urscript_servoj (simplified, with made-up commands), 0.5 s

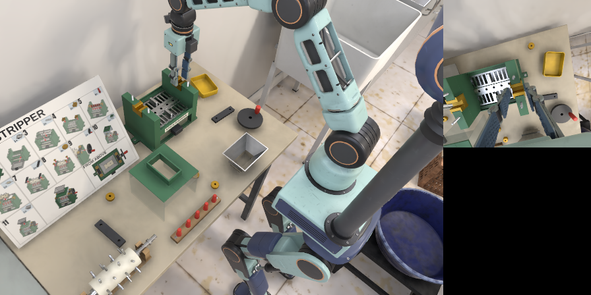R joints -4 38 -2 82 2 60 1, 598 24 930, 0 1 -100, 0 -100 -1, 38. Torso joints 319. Base. Camera -7 683 1749, 31 -52 -80, -75 -64 13
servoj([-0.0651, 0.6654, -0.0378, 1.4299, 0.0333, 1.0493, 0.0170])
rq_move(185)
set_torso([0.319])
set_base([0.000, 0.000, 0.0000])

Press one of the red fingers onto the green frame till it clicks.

servoj([-0.1280, 0.4690, 0.0296, 1.5816, -0.0069, 1.0932, -0.0930])
rq_move(208)
set_base([0.000, 0.000, 0.0001])
